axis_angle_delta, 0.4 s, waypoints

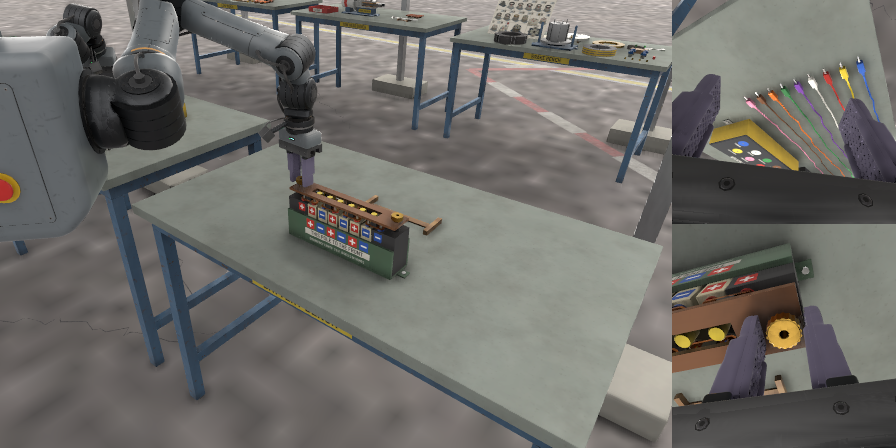R 285 -512 147, 0 0 -100, 78 63 0, 32. L 674 -11 268, 36 2 -93, -6 100 0, 94. Base. Camera -768 -415 660, 84 -15 -52, -17 -99 1

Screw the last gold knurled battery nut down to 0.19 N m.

right position: 0.0 0.1 0.0; rotation: 0.04 0.00 -1.00 0.1; gripper: 0.0
left position: 0.0 0.0 0.0
base: 0.0 0.0 0.0
